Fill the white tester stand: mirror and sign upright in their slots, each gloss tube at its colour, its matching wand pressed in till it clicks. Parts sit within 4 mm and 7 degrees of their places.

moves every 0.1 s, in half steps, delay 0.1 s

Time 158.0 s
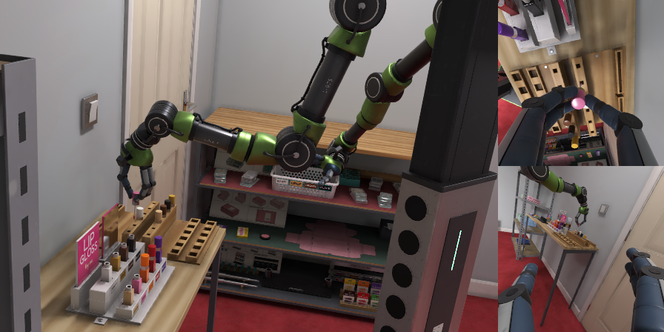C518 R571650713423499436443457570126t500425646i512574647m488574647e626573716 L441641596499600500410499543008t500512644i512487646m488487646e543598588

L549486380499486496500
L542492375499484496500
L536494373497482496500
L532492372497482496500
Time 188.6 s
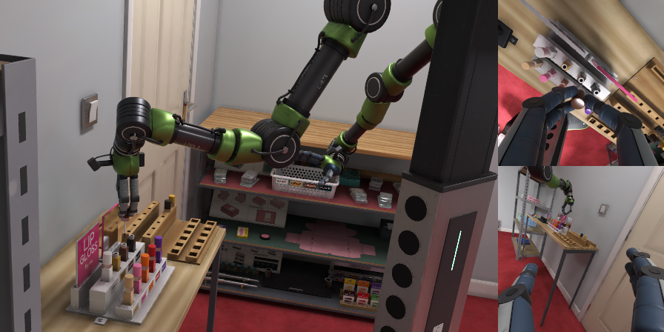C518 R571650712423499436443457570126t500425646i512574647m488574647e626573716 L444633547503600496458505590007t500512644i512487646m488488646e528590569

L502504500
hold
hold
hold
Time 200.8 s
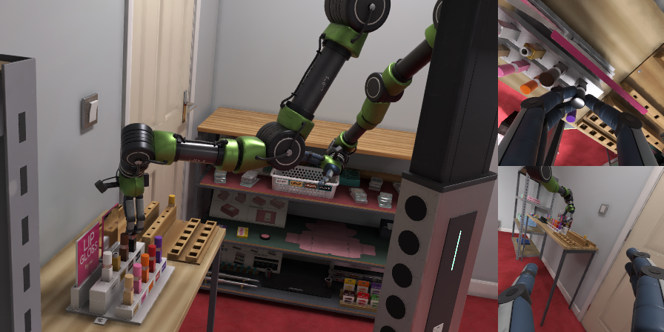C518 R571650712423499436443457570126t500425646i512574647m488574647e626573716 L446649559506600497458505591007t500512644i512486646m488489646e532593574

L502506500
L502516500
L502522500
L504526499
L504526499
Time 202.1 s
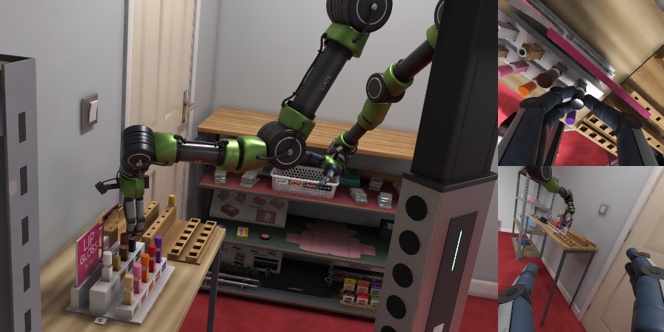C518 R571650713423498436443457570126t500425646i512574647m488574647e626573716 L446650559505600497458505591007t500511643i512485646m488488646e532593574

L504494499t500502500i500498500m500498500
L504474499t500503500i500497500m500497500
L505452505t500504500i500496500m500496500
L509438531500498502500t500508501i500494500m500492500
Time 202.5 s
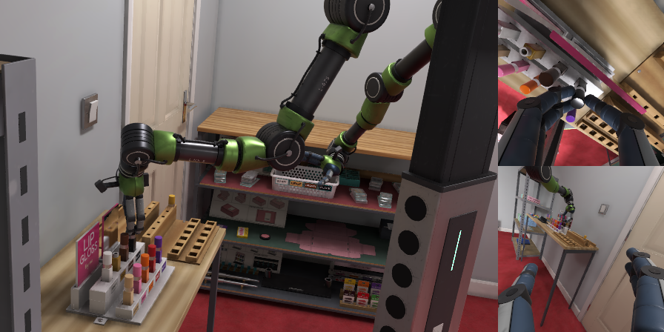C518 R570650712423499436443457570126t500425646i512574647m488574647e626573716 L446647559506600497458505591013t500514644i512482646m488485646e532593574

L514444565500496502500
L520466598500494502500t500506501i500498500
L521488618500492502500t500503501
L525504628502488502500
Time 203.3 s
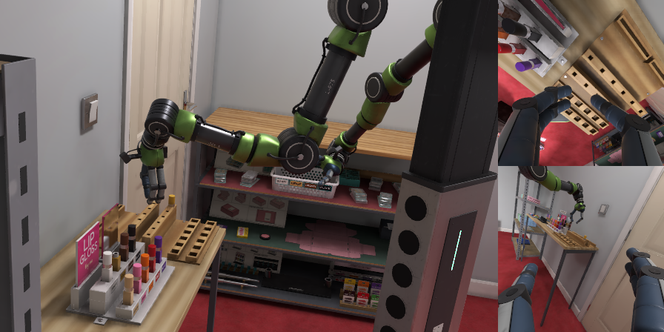C518 R571650712423499436443457570126t500425646i512574647m488574647e626573716 L452641596503600498449504586027t500523645i512478646m488478646e544598586

L525512630503488504500
L525512630503488504500
L525514628503488504500
L524518624503490504500
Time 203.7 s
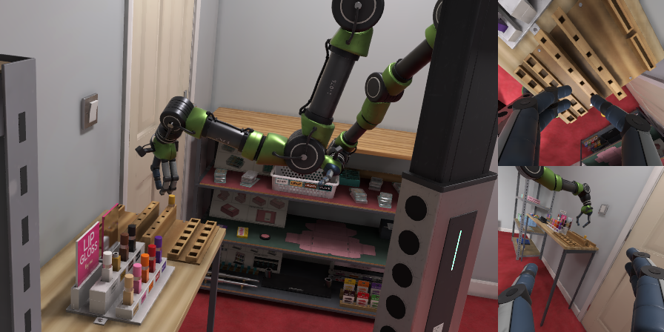C518 R571650712423499436443457570126t500425646i512574647m488574647e626573716 L457643619502600499442502581027t500523645i512478646m488478646e550599590

L522526612503492504500
L516536581
L509542545
L505534518
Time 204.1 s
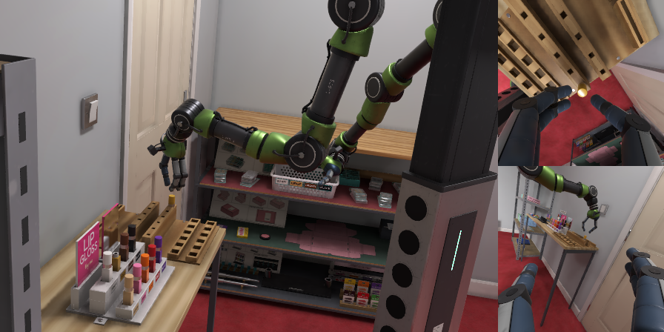C518 R571650713423498436443457570126t500425646i512574647m488574647e626573716 L460649638500600499438501579027t500523645i512478646m488478646e552600594

L503518504
hold
hold
hold
hold
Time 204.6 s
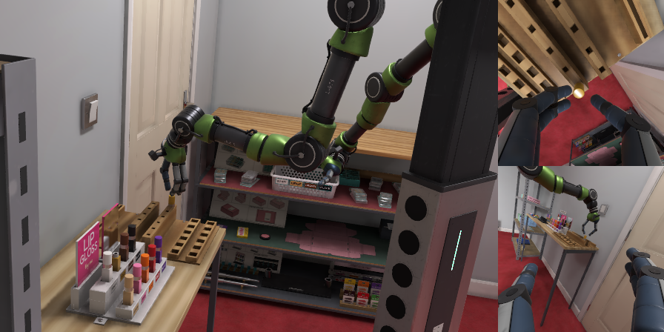C518 R571650712423499436443457570126t500425646i512574647m488574647e626573716 L460652639500600500438500579027t500523645i512478646m488478646e552600594

hold
L500500498
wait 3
L502512500
L502524500t500498500i500502500m500503500
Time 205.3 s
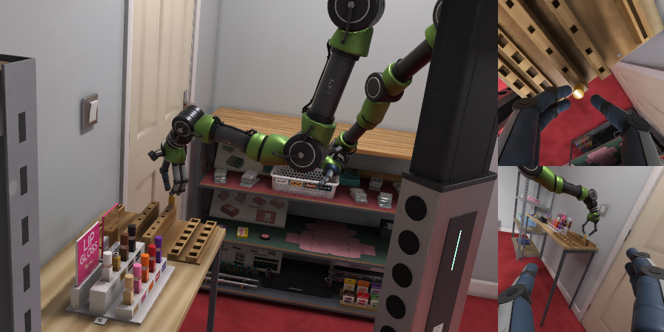C518 R571650712423499436443457570126t500425646i512574647m488574647e626573716 L460652639500600500438500579027t500523645i512478646m488478646e552600594

L502534500t500497499i500501500m500502499
L502532498t500498500i500502500m500502500
L502522498t500496499i500502500m500503500
Lt500500501i500501501m500501501
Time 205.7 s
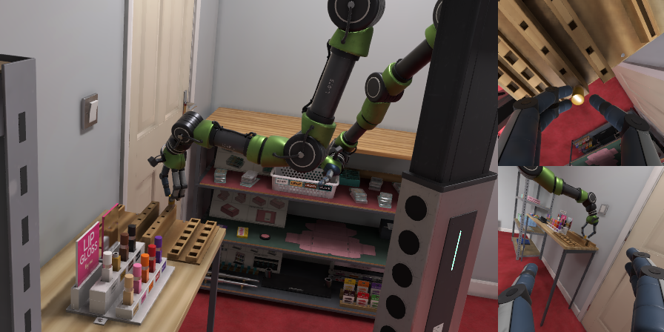C518 R571650713423499436443457570126t500425646i512574647m488574647e626573716 L460658639500600500438500579024t500521645i512479646m488480646e552600594

Lt500497500i500502500m500502500
Li500502500m500502500
Lt500496500i500505500m500505500
Lt500496500
Lt500496500i500504500m500505500
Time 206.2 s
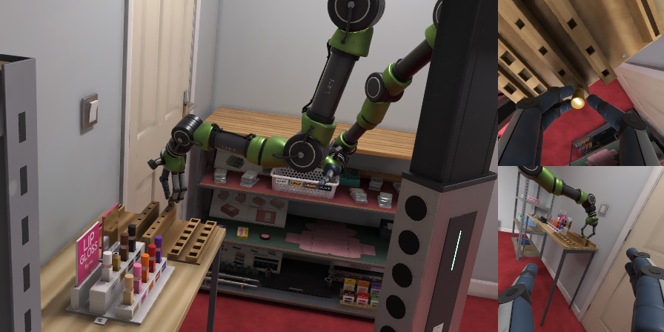C518 R571650713423499436443457570126t500425646i512574647m488574647e626573716 L460659639500600500438500579018t500517645i512482646m488483646e552600594

Lt500496500i500505500m500505500
Lt500501500i500505500m500502500
Lt500496499i500503499m500503499
Lt500487494i500508496m500509496
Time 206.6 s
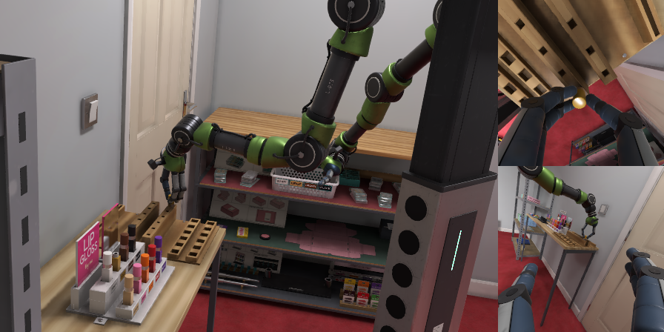C518 R571650713423499436443457570126t500425646i512574647m488574647e626573716 L460659639500600500438500579012t500515646i512486647m488486647e552600594

Lt500479490i500513494m500515494
Lt500484493i500511495m500512495
L502494500i500512495m500512495
L502474500
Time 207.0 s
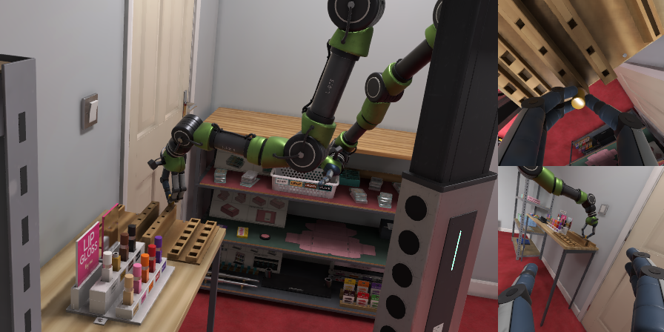C518 R571650713423499436443457570126t500425646i512574647m488574647e626573716 L460659639500600500438500579008t500512644i512487646m488487646e552600594

L502452500
L502434500
L501426496
L497422476
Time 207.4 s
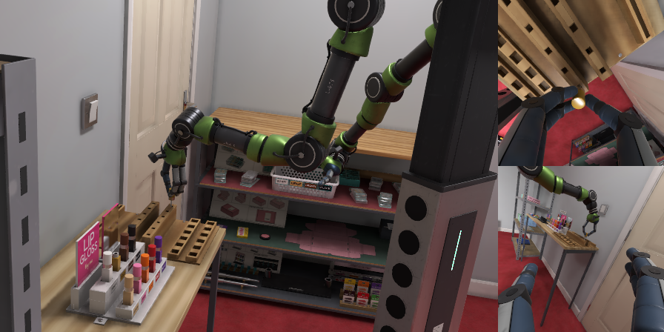C518 R571650712423498436443457570126t500425646i512574647m488574647e626573716 L460652639500600500438500579008t500512644i512487646m488487646e552600594

L493424451500502500500t500484493i500514494m500514494
L488438417500504500500
L485456395500506498500t500482491i500515493m500516493
L482470379500506498500t500480490i500517492m500518492
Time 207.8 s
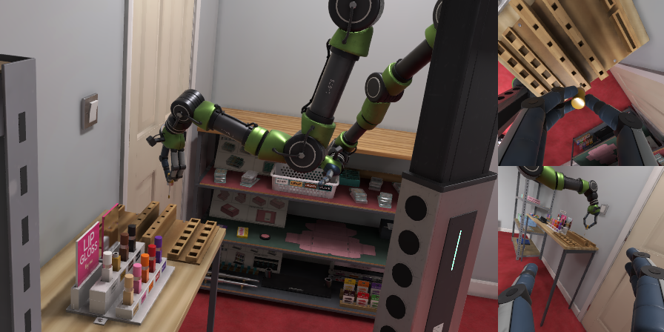C518 R571650713423498436443457570126t500425646i512574647m488574647e626573716 L459639632500600500439500579008t500512644i512487646m488487646e551600593

L482478375498508498500
L482480375498508498500i500517493
L482482375498508498500
L480482376498508498500
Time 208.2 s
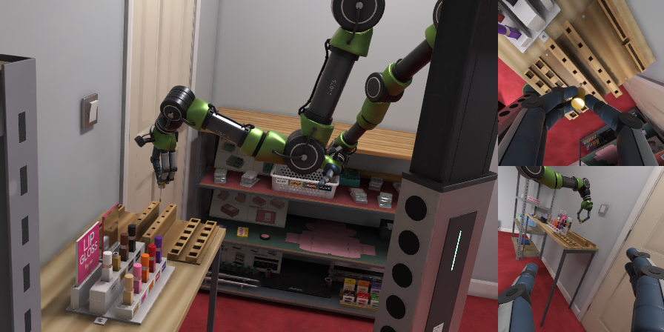C518 R571650712423499436443457570126t500425646i512574647m488574647e626573716 L455634610501600500443500582007t500512644i512487646m488488646e549599589

L482482375496510499500
L482480377496510499500
L482480377496510499500
L482480375498510498500
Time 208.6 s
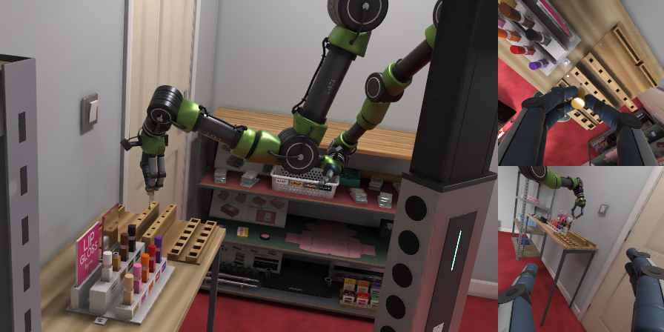C518 R571650712423499436443457570126t500425646i512574647m488574647e626573716 L451631588501600498448502585007t500512644i512487646m488488646e543598584

L482482375498510498500
L482480375498508498500
L482480377498508500500
L482482377498508500500
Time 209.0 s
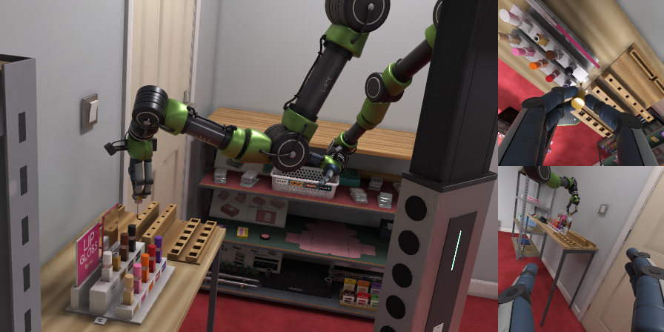C518 R571650712423499436443457570126t500425646i512574647m488574647e626573716 L447628565502600497453503588007t500512644i512487646m488488646e534594577

L484486377498508498500
L485500385
L487516399498504500500
L492534432
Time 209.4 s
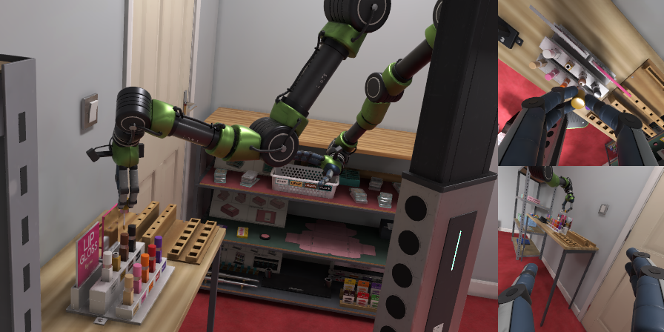C518 R571650712423499436443457570126t500425646i512574647m488574647e626573716 L444626543503600497457504590007t500512644i512487646m488488646e526588566

L497542464
L503532490498500500500
L504516497
hold
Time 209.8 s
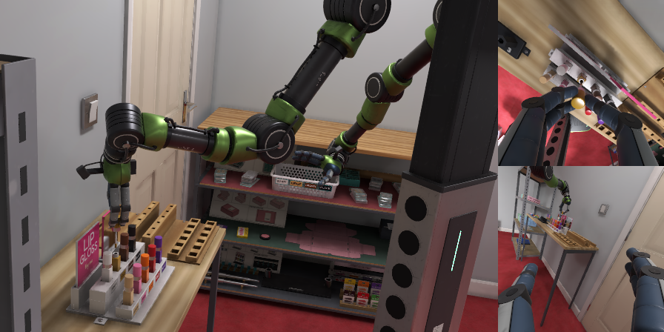C518 R571650712423499436443457570126t500425646i512574647m488574647e626573716 L442633534502600496458504591007t500512644i512487646m488488646e523586562

hold
hold
L502502502498500498500
L503510504
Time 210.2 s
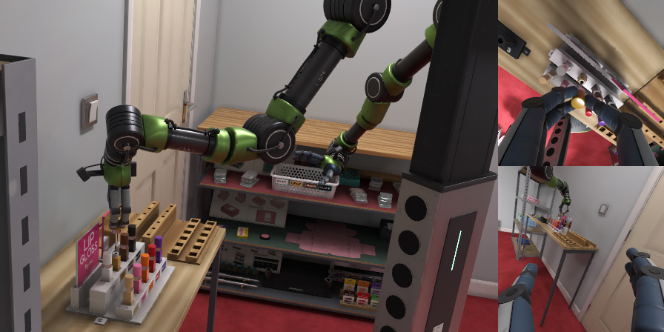C518 R571650712423499436443457570126t500425646i512574647m488574647e626573716 L442634534502600496458505590007t500512644i512487646m488488646e524586562

L503528504
L504546501
L504556499
L504558499
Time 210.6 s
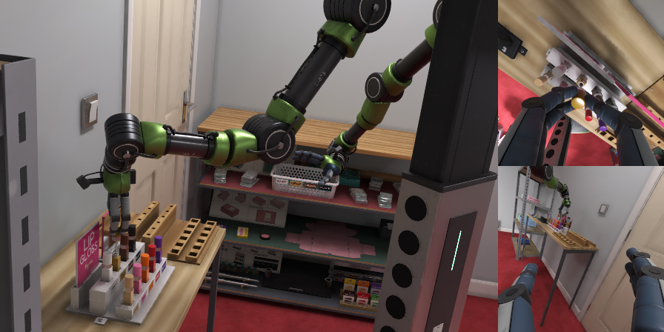C518 R571650712423499436443457570126t500425646i512574647m488574647e626573716 L442640535503600495458506590007t500512644i512487646m488488646e524586563

L504548499500500500500
L504536499
L504520499t500481491i500517492
hold
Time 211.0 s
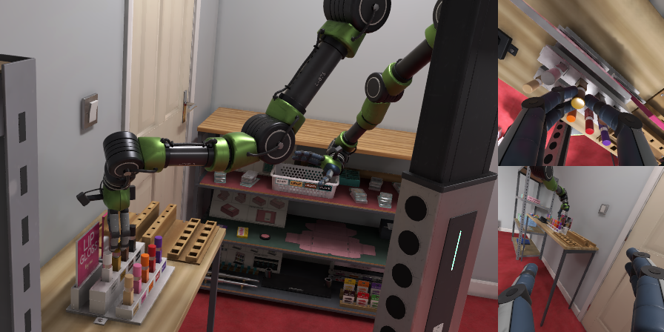C518 R571650712423499436443457570126t500425646i512574647m488574647e626573716 L443648535504600495458506590007t500512644i512487646m488488646e524586563

hold
hold
L502508500
L502516500
L502524502
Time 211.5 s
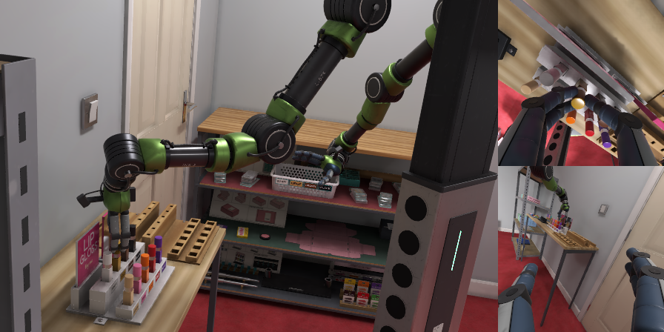C518 R571650712423499436443457570126t500425646i512574647m488574647e626573716 L442649535503600495458506590007t500512644i512487646m488488646e524586563

L504530501
Lt500480490i500516493m500517493
L504528499
hold
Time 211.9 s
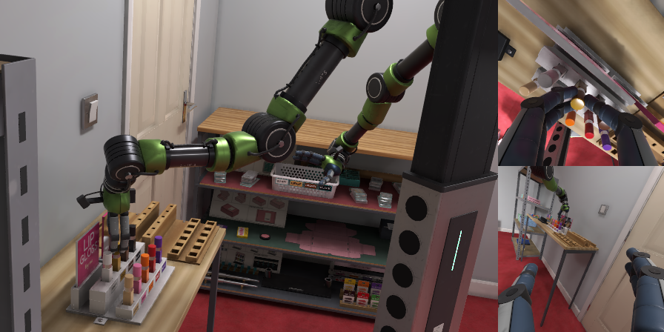C518 R571650713423498436443457570126t500425646i512574647m488574647e626573716 L442650535503600494458506590007t500511643i512487645m488488646e523586563

hold
hold
hold
hold
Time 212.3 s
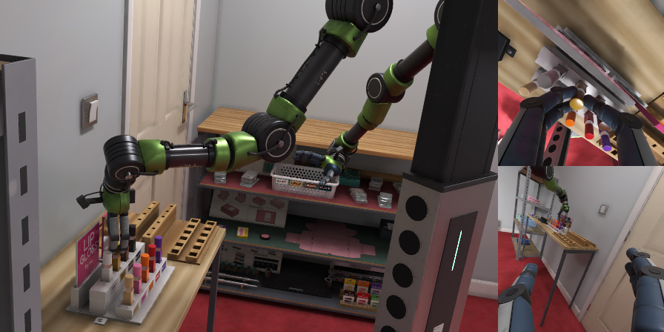C518 R571650713423498436443457570126t500425646i512574647m488574647e626573715 L442650535503600494458507590006t500510643i512486645m488487646e523586563

hold
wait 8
L506512499t500488495i500511496m500512496
L506500499t500497499i500503499m500503499
L504498499t500501500i500499500m500499500
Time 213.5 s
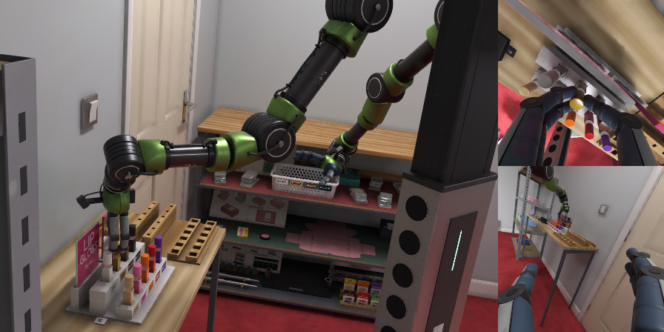C518 R571650713423498436443457570126t500425646i512574647m488574647e626573716 L442650535503600494458507590007t500510643i512486645m488487646e523586563

L502496500t500502500i500498500m500498500
L504476499t500503500i500497500m500497500
L508450499t500505500i500495500m500494500
L524424497t500508501i500494500m500493500
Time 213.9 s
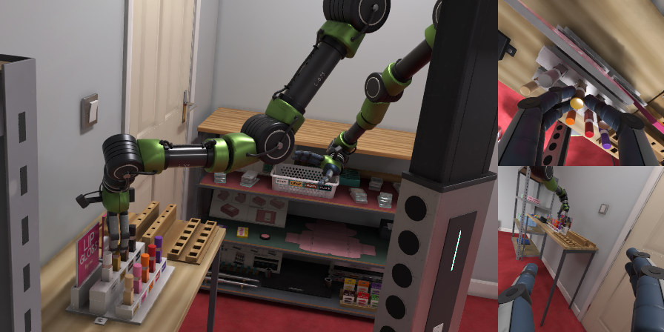C518 R570650712423499436443457570126t500425646i512574647m488574647e626573716 L442649535504600495458507590012t500513643i512483646m488485646e524586563

L548416495500500502500t500507502i500495501
L579424488495500509500t500505502i500498501
L603440485492500517500t500507501i500495500m500495500
L617456485488500528500t500513500i500489500m500489500
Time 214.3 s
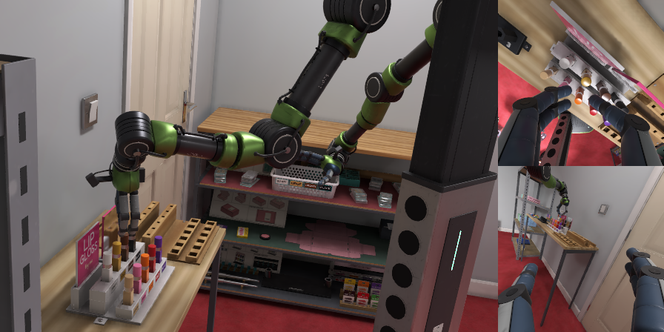C518 R571650712423499436443457570126t500425646i512574647m488574647e626573716 L449635534501600494458506590026t500521645i512478646m488478646e530590565

L619466485485500535500t500512500
L617472485483500537500
L611474486485500537500
L593478488488500528500
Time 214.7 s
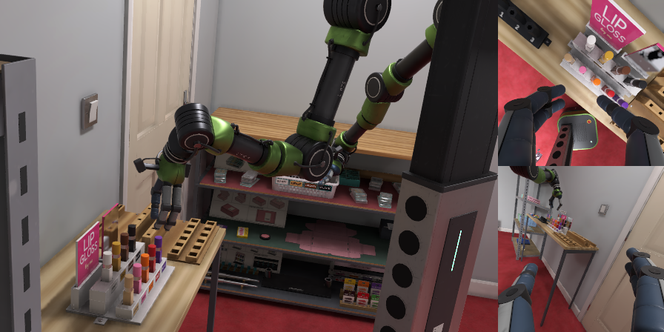C518 R571650712423499436443457570126t500425646i512574647m488574647e626573716 L469628531481597485457505590047t500533645i512468646m488468646e551599574

L571484490493500519500
L542492494495500509500
hold
hold
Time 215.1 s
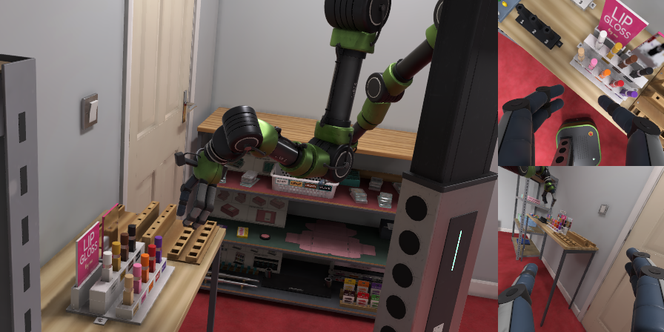C518 R571650713423498436443457570126t500425646i512574647m488574647e626573716 L482625529468593480456504590049t500534645i512467646m488467646e564601583

L502500498
hold
hold
hold
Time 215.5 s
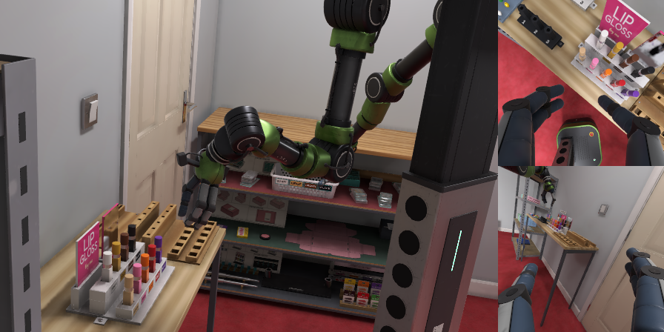C518 R571650712423499436443457570126t500425646i512574647m488574647e626573716 L483625529468592480456505590049t500534645i512467646m488467646e564601583

hold
L504500497
hold
hold
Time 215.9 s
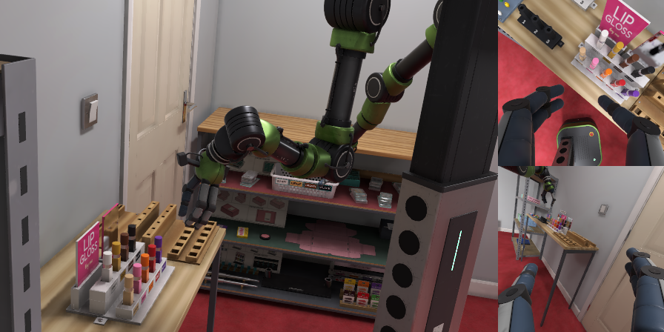C518 R571650712423499436443457570126t500425646i512574647m488574647e626573716 L483625529468592480456505590049t500534645i512467646m488467646e564601583

hold
hold
hold
hold
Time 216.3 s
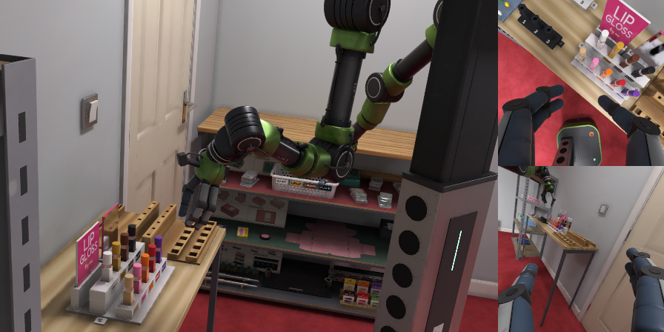C518 R571650712423499436443457570126t500425646i512574647m488574647e626573716 L483625529468592480456505590049t500534645i512467646m488467646e564601583

done
